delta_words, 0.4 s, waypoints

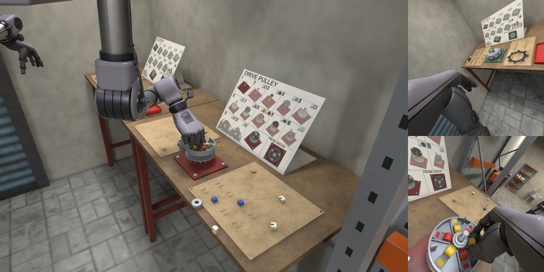R -29 504 800, 5 100 7, 66 2 -75, 2, tips 15 34 124, 21 57 125, 5 44 63, -12 43 55, -28 40 50. L -776 334 1184, 0 100 0, -6 0 -100, 96, tips 15 12 123, 26 -105 124, 5 -106 125, -16 -106 122, -40 -102 103. Base. Camera 594, 0 50 87, 100 0 0

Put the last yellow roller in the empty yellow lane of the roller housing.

R right 1 down 1 near 1 ccw 1 open 1t500499500i500502500m500500500r500500500l500500500 L right 0 B500500500
